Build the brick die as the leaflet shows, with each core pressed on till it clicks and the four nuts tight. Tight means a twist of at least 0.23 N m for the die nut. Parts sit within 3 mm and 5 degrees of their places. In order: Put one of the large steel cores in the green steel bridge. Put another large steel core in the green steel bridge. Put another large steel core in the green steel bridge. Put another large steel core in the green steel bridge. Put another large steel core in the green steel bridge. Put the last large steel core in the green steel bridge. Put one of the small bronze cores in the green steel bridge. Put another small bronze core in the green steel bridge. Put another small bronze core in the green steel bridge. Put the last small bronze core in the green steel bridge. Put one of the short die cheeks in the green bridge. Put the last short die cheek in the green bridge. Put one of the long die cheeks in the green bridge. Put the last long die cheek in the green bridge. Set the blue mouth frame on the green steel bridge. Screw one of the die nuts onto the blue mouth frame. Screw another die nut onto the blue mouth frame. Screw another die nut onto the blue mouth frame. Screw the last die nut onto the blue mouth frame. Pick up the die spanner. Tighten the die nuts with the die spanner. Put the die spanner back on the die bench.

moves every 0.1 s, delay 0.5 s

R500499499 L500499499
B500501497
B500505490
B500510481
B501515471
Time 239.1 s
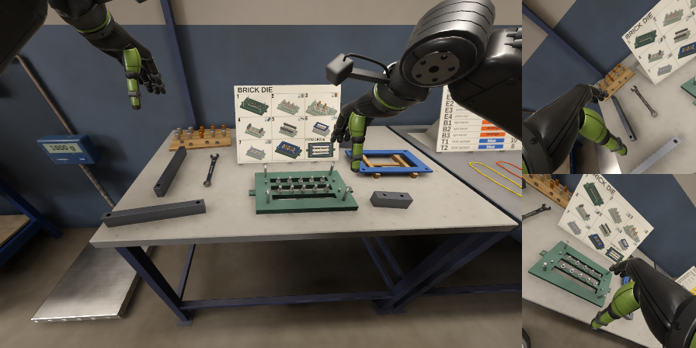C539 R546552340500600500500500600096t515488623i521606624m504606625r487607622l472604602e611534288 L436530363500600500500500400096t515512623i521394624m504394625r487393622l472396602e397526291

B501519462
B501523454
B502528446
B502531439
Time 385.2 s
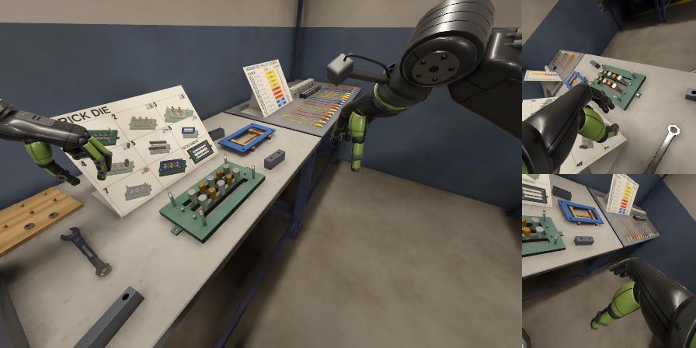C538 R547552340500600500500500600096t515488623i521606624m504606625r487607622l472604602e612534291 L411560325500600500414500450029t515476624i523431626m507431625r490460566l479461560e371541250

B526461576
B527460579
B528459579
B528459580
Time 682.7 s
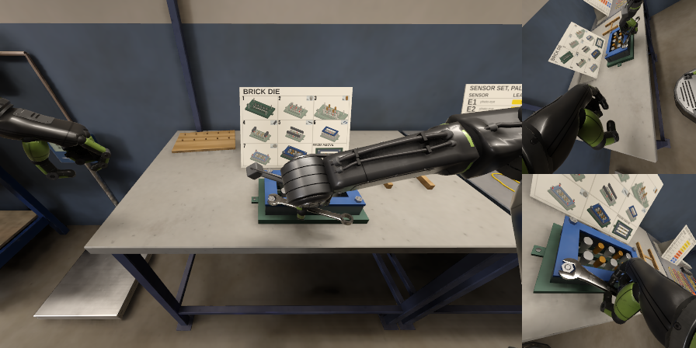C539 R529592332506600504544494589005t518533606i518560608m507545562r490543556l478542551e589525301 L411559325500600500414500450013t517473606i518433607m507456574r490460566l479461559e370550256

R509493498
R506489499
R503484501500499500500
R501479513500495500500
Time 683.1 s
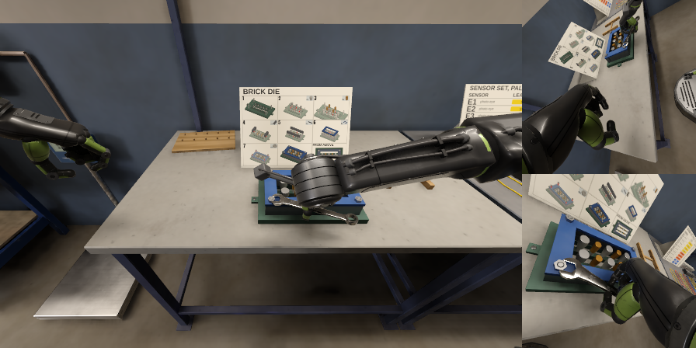C539 R533592331505600504544494590005t518533606i518560608m507545562r490543556l478542551e593526299 L411559325500600500414500450013t517473606i518433607m507456574r490460566l479461559e370550256

R502478526500492500500e506494493
R503484538500489500500e506499495
R503491546500487500500e504506500
R503496549500486500500e502510504
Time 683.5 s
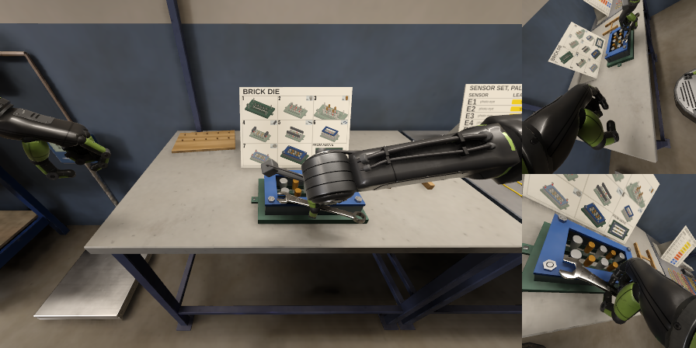C539 R535588331505600504543494590005t518533606i518560608m507545562r490543556l478542551e596524297 L411559325500600500414500450013t517473606i518433607m507456574r490460566l479461559e370550256

R503499549501486500500e500511506
R502502547501486501500e497511507
R502505544501487501500
R502511535501490500500
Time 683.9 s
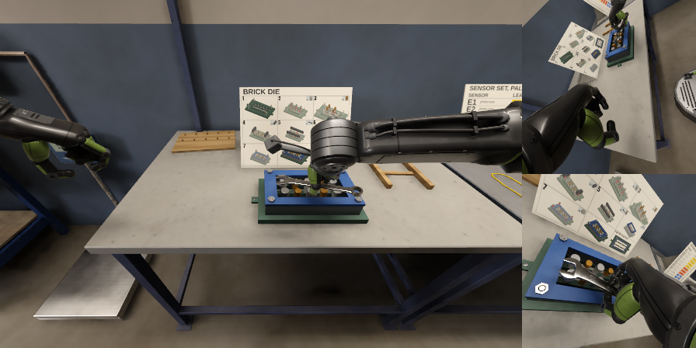C539 R536581347505600504529495596005t518533606i518560608m507545562r490543556l478542551e598524295 L411559325500600500414500450013t517473606i518433607m507456574r490460566l479461559e370550256

R502516523501493500500
R501515511501496501500
R500512502
hold
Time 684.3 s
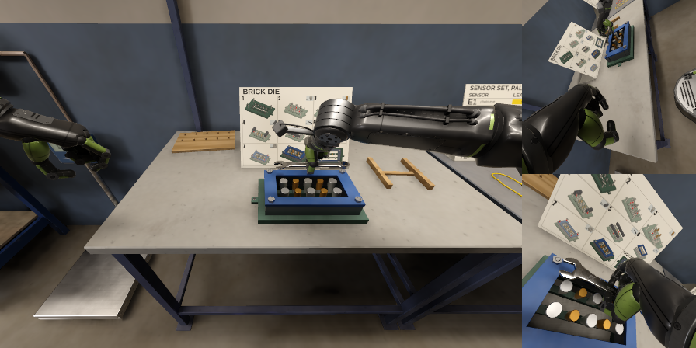C539 R536582368504600504508495600005t518533606i518560608m507545562r490543556l478542551e597529298 L411559325500600500414500450013t517473606i518433607m507456574r490460566l479461559e370550256

R501501498
R501499499
hold
R500499498500501500500
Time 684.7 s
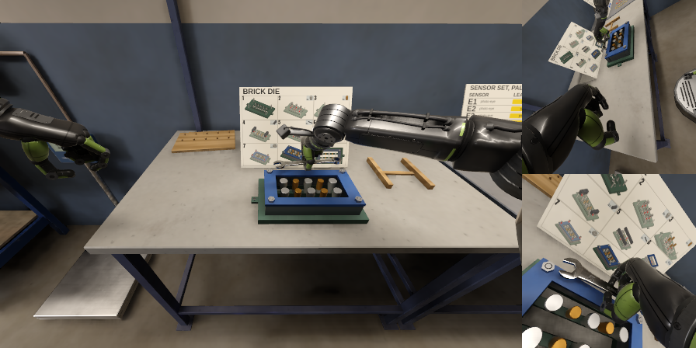C539 R537589375504600505501495600005t518533606i518560608m507545562r490543555l478542551e596534300 L411559325500600500414500450013t517473606i518433607m507456574r490460566l479461559e370550256

R500500493500506500500
R500501488500511500500
R499501485499514500500
R499501485499514500500e491493503
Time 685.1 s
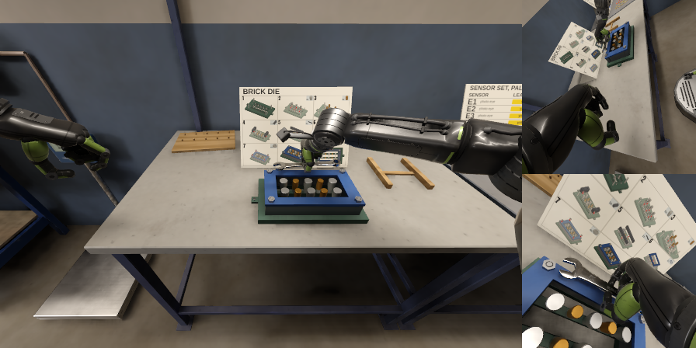C539 R537589375504600505502494600005t518533606i518560608m507545562r490543555l478542551e596534301 L411559325500600500414500450013t517473606i518433607m507456574r490460566l479461559e370550256

R500501485499514500500
R499502486499513500500
R499502491499508500500
R498502497
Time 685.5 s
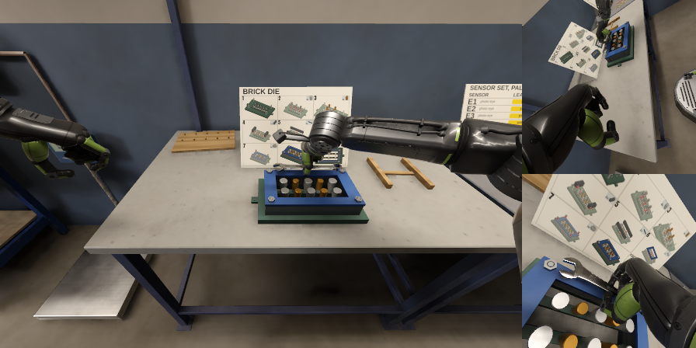C539 R536590371504600504516495599005t518533606i518560608m507545562r490543555l478542551e594533301 L411559325500600500414500450013t517473606i518433607m507456574r490460566l479461559e370550256

R496501499
R495500499
R496499499
R496499499
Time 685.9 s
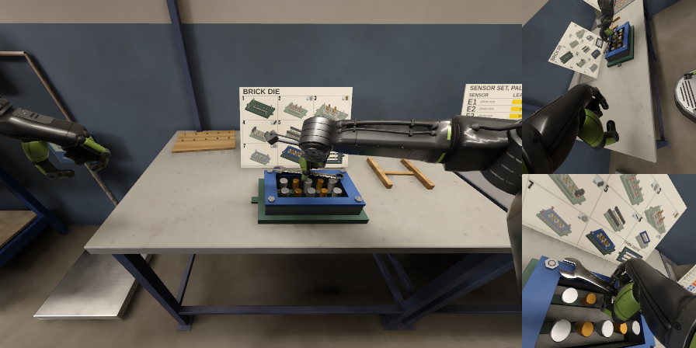C539 R536591366505600503533496594005t518533606i518560608m507545562r490543555l478542551e592532302 L411559325500600500414500450013t517473606i518433607m507456574r490460566l479461559e370550256

hold
hold
hold
R500498500
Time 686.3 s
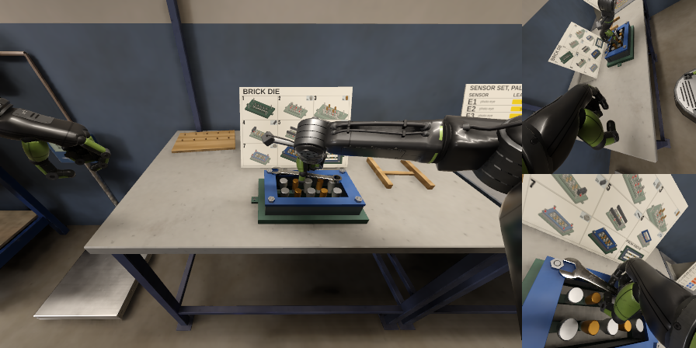C539 R533592366505600502533496594005t518533606i518560608m507545562r490543555l478542551e590532303 L411559325500600500414500450013t517473606i518433607m507456574r490460566l479461559e370550256

R497498500
R495498500500499501500
R495498499
R496498498501501500500
R497499497501503500500
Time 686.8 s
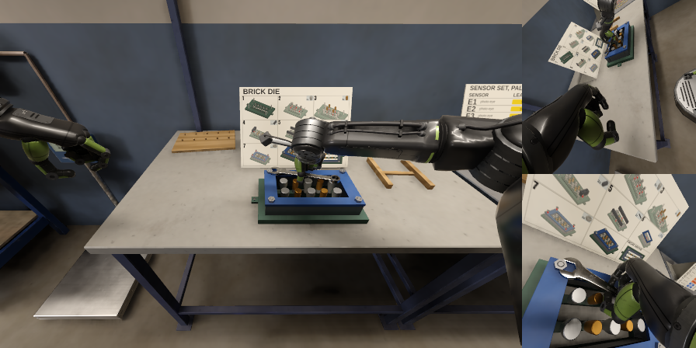C539 R532592366505600502533496594005t518533606i518560608m507545562r490543555l478542551e589532304 L411559325500600500414500450013t517473606i518433607m507456574r490460566l479461559e370550256

R498499495500504500500
R498498494500506500500
R499498494500507500500
R499498494500507500500
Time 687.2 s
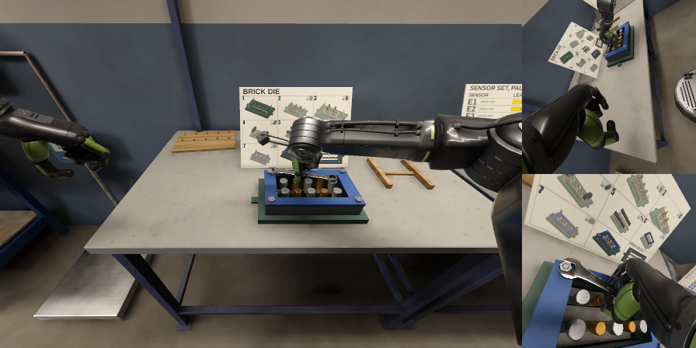C539 R530592366504600503533496594005t518533606i518560608m507545562r490543555l478542551e587532305 L411559325500600500414500450013t517473606i518433607m507456574r490460566l479461559e370550256

R499499494500507500500
R499499494500506500500e492496502
R498499494500506500500
R498498494500507500500
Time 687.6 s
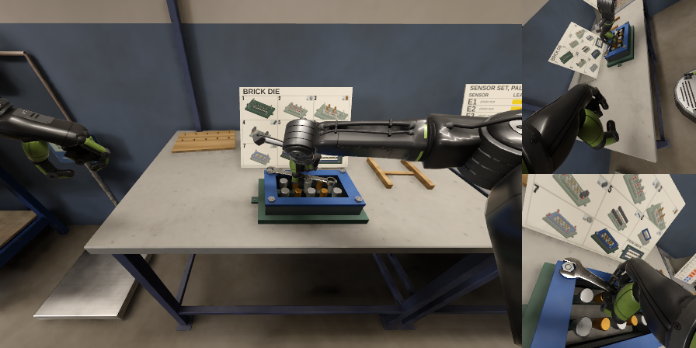C539 R529592364505600502541496591005t518533606i518560608m507545562r490543555l478542551e585532305 L411559325500600500414500450013t517473606i518433607m507456574r490460566l479461559e370550256

R498499494500507500500
R498499494500507500500
R498499494500507500500
R498498495500507500500
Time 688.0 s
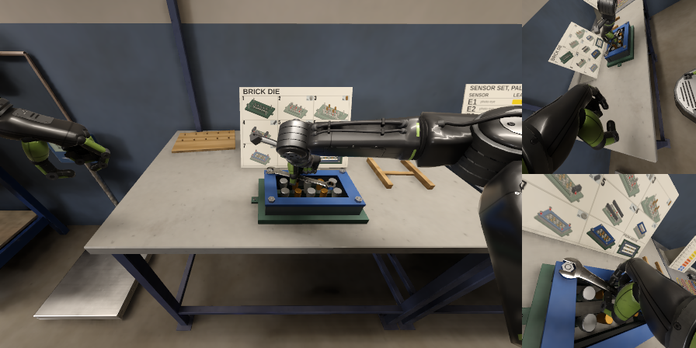C539 R528592362505600502550496587005t518533606i518560608m507545562r490543555l478542551e582531306 L411559325500600500414500450013t517473606i518433607m507456574r490460566l479461559e370550256

R498498495500507500500
R498499495500506500500
R497499494500506500500
R497498494500507500500
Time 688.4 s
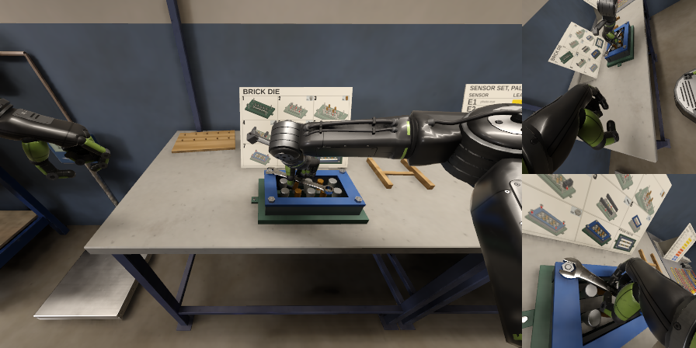C539 R527592360505600501559496581005t518533606i518560608m507545562r490543555l478542551e579531307 L411559325500600500414500450013t517473606i518433607m507456574r490460566l479461559e370550256

R498498495500507500500
R497499495500507500500
R497499495500507500500
R497498495500506500500
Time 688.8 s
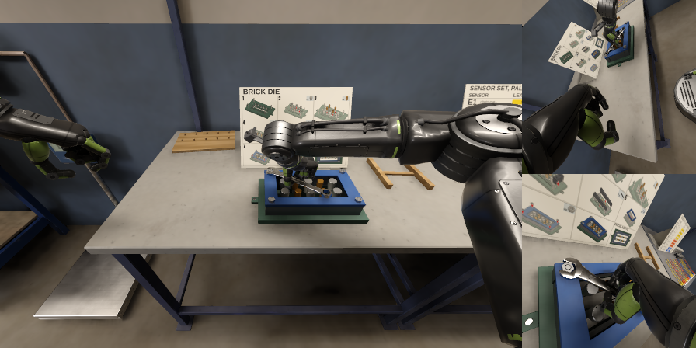C539 R526592358505600501567496574005t518533606i518560608m507545562r490543555l478542551e576531308 L411559325500600500414500450013t517473606i518433607m507456574r490460566l479461559e370550256

R497499495500506500500e490497501
R497499495500507500500e489494500
R496498495500507500500e488494500
R496498495500507500500e489494500
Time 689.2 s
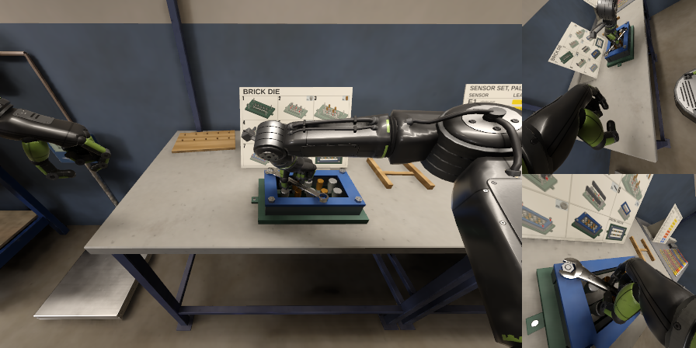C539 R524592356505600500575496566005t518533606i518560608m507545562r490543555l478542551e572531309 L411559325500600500414500450013t517473606i518433607m507456574r490460566l479461559e370550256

R497499496500507500500e489496500
R496499496500507500500
R496498495500507500500
R495498495500506500500
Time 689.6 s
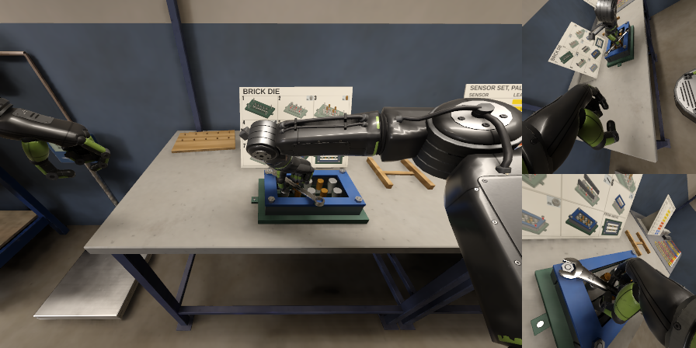C539 R522592354505600500581496559005t518533606i518560608m507545562r490543555l478542551e568529309 L411559325500600500414500450013t517473606i518433607m507456574r490460566l479461559e370550256

R495499496500506500500
R495499496501507500500
R495498496501507500500
R495499496500507500500e489497500
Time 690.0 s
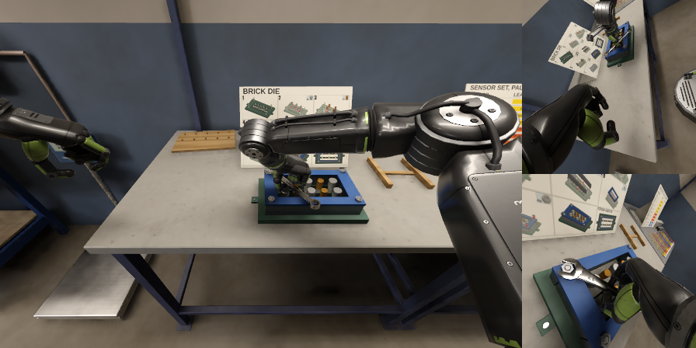C539 R521592353505600499587496549005t518533606i518560608m507545562r490543555l478542551e564528309 L411558325500600500414500450013t517473606i518433607m507456574r490460566l479461559e370549256

R495499496500506500500e488495499
R495498496500506500500e488495499
R494499496500507500500e488496498
R494498496500507501500e487496499
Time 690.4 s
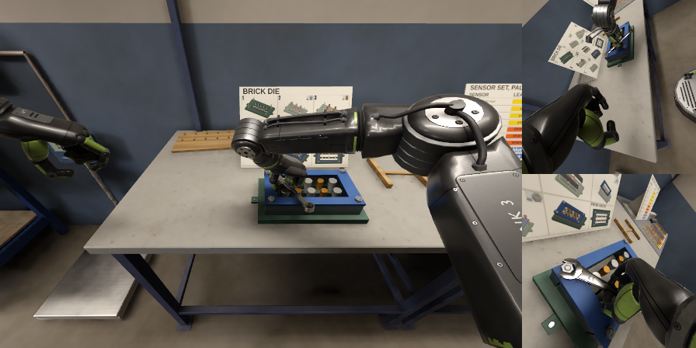C539 R519592352505600499592496540005t517533606i518560608m507545562r490543555l478542551e561529310 L411558325500600500414500450013t517473606i518433607m507456574r490460566l479461559e370549256

R495499497500505500500e491499499
R502499500500497500500e503502501
R504499500
hold
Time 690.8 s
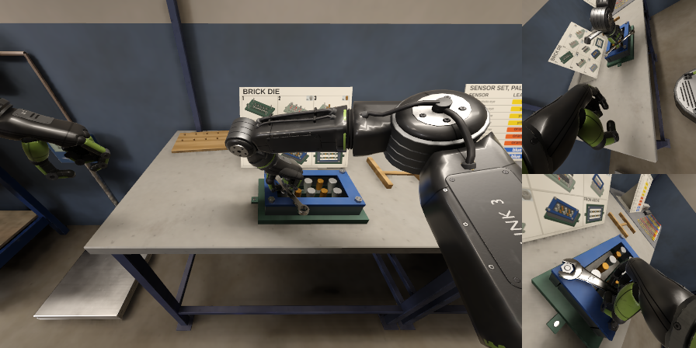C539 R517592351505600499595496530005t517533606i518560608m507545562r490543555l478542551e556527310 L411559325500600500414500450013t517473606i518433607m507456574r490460566l479461559e370550256

hold
L501499499
hold
R502499499500498500500
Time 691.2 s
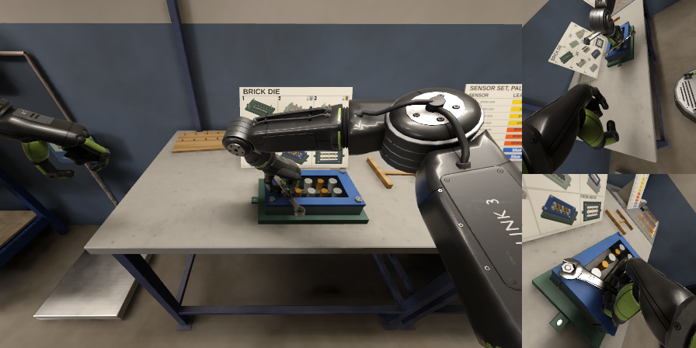C539 R517592351505600498595496530005t518533606i518560608m507545562r490543555l478542551e556527310 L411559325500600500414500450013t517473606i518433607m507456574r490460566l479461559e370550256

R503498499500496500500
R504498498501496501500
R506498495
R507498493500499500500
R506498492
R506497491
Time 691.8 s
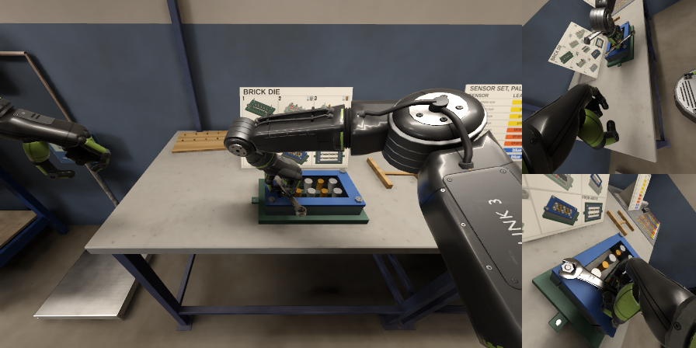C539 R517592351505600498595496532005t518533606i518560608m507545562r490543555l478542551e557527310 L411559325500600500414500450013t517473606i518433607m507456574r490460566l479461559e370550256

R507495491
R506492493
R503488496e501491496
R501482498e496482492
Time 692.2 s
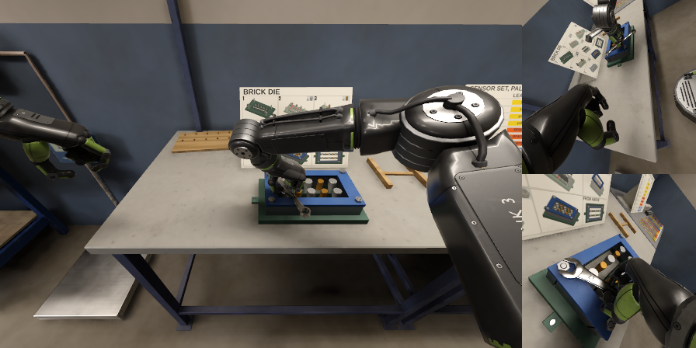C539 R519592349504600499593496535005t518533606i518560608m507545562r490543555l478542551e560526309 L411559325500600500414500450013t517473606i518433607m507456574r490460566l479461559e370550256

R500475499e495479490
R501473499e498483491
R502478499
R502487499
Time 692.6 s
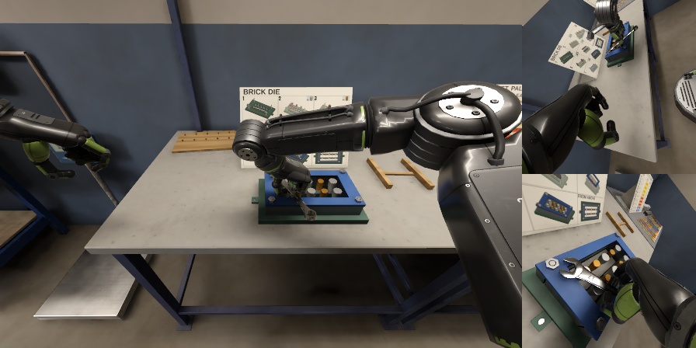C539 R521590346504600499594496535005t518533606i518560608m507545562r490543555l478542551e563523308 L411559325500600500414500450013t517473606i518433607m507456574r490460566l479461559e370550256

R501494499
hold
hold
hold
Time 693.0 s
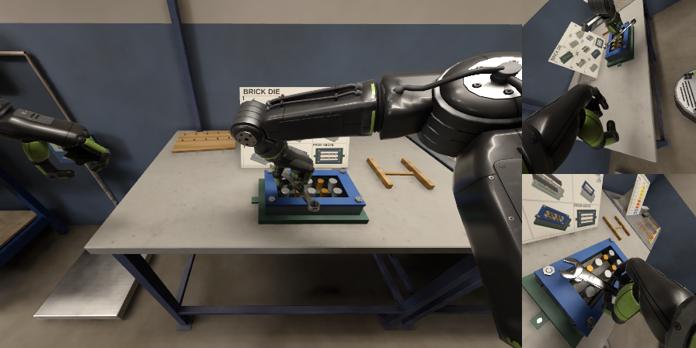C539 R521580346504600499594496535005t518533606i518560608m507545562r490543555l478542551e562516304 L411559325500600500414500450013t517473606i518433607m507456574r490460566l479461559e370550256

B501501500
B503507500
B506516500
B509526500
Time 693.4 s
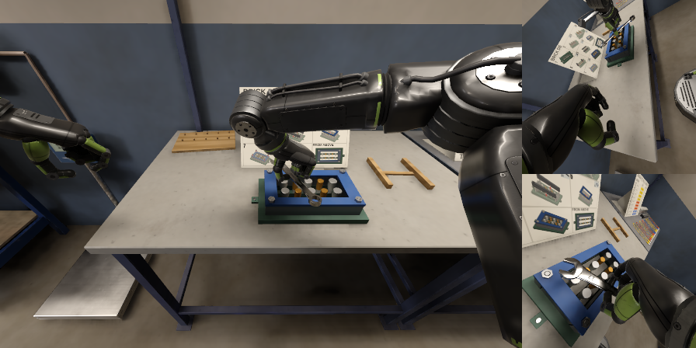C539 R521578346504600499594496535005t518533606i518560608m507545562r490543555l478542551e562515304 L411559325500600500414500450013t517473606i518433607m507456574r490460566l479461559e370550256

B512535501
B515542501
B517548500
B519553500
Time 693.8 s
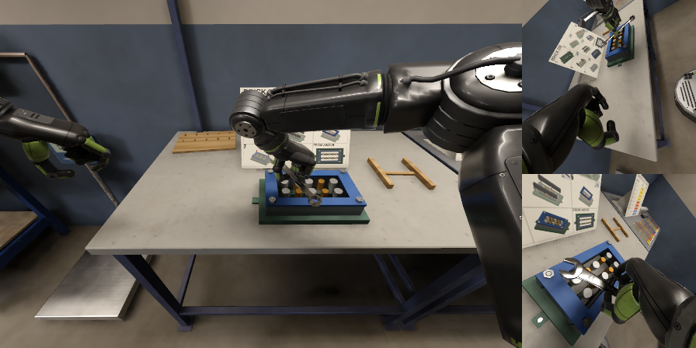C538 R520578346504600499594497535005t518533606i518560608m507545562r490543555l478542551e560515305 L410558325499600500414500450013t517473606i518433607m507456574r490460566l479461559e368550256

B520555501
B521557501
B521557501
B520555500
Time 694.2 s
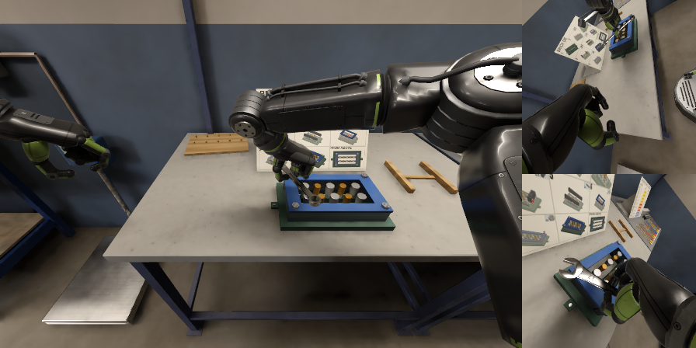C539 R521578346504600499593496535005t518533606i518560608m507545562r490543555l478542551e561515304 L410559325500600500414500450013t517473606i518433607m507456574r490460566l479461559e370550256

B519552500
B517547501
B515541501
B512533500
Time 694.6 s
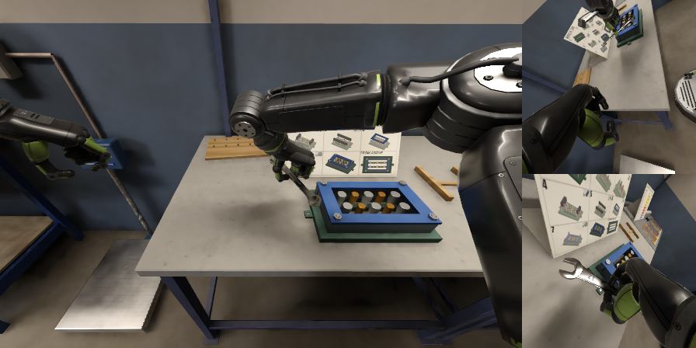C539 R521578346505600499593496535005t518533606i518560608m507545562r490543555l478542551e562515304 L411559325500600500414500450013t517473606i518433607m507456574r490460566l479461559e370550256

B509524500
B506516500
hold
hold
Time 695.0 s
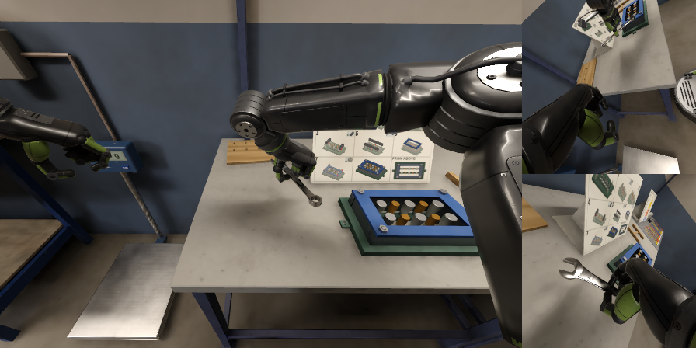C539 R522578346505600499594496535005t518533606i518560608m507545562r490543555l478542551e563515304 L411559325500600500414500450013t517473606i518433607m507456574r490460566l479461559e371550256

hold
hold
hold
hold
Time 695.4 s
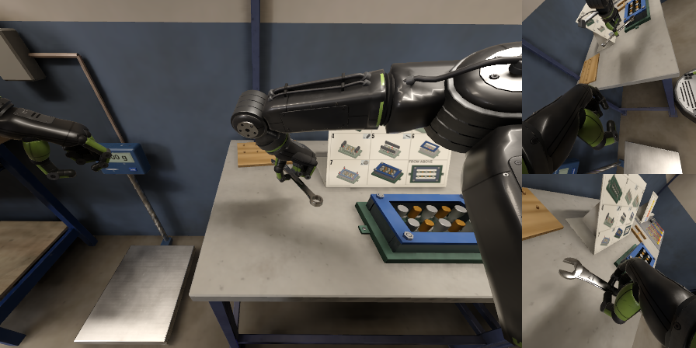C539 R522578345505600499594496535005t518533606i518560608m507545562r490543555l478542551e564515303 L412559325500600500414500450013t517473606i518433607m507456574r490460566l479461559e371549255

hold
hold
hold
R504498505
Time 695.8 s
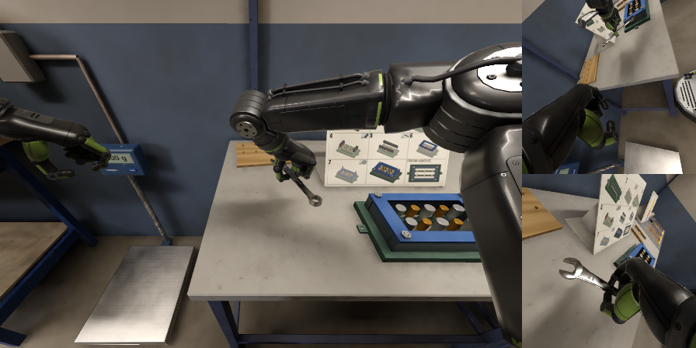C539 R521578346504600499593496535005t518533606i518560608m507545562r490543555l478542551e562515304 L411559325500600500414500450013t517473606i518433607m507456574r490460566l479461559e370550256

R508498512500501500500
R514499523501505500500
R519502531502510501500
R520513534502513501500 L501499499
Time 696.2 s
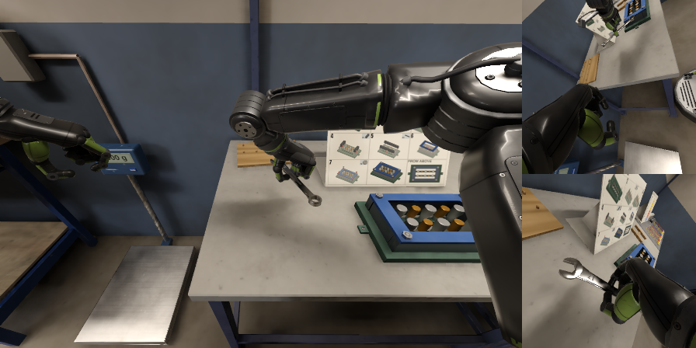C539 R521578346504600499594496535005t518533606i518560608m507545562r490543555l478542551e562515304 L411559325500600500414500450013t517473606i518433607m507456574r490460566l479461559e370550256

R518526530502515501500
R512537519503516501500
R506541509503515501500e489526510
R502538502502512501500e490522508
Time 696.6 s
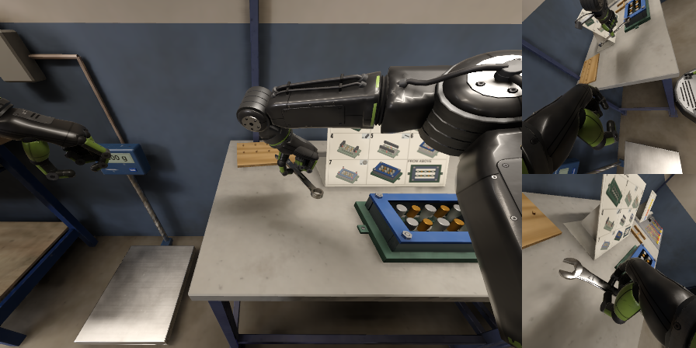C539 R526578356504600500596496528005t518533606i518560608m507545562r490543555l478542551e562518306 L411559325500600500414500450013t517473606i518433607m507456574r490460566l479461559e370550256

R501530499502508500500
R501521499501504500500
R501513499
hold
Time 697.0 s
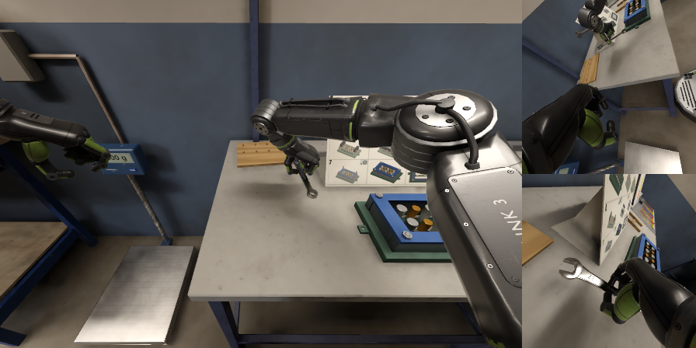C539 R532594365503600501600497505005t518533606i518560608m507545562r490543555l478542551e558530310 L411559325500600500414500450013t517473606i518433607m507456574r490460566l479461559e370550255

R501500498
Rt501508496i502491496
hold
R500499499
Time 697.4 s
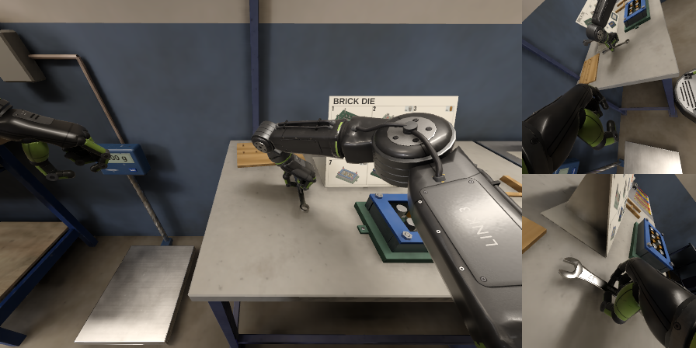C539 R532605365503600502600497497005t518533606i518560608m507545562r490543555l478542551e557537312 L411559325500600500414500450013t517473606i518433607m507456574r490460566l479461559e370550255

R500504500500501499500
R500508500
R500509499500501499500
R500508499
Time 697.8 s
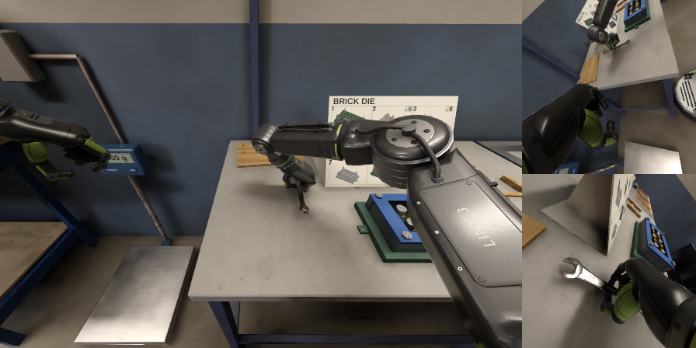C539 R532605365503600502600497497005t518533606i519560608m507545562r490543555l478542551e557537313 L411559325500600500414500450013t517473606i518433607m507456574r490460566l479461559e370550255

R501506499
R501504499
hold
R501500499
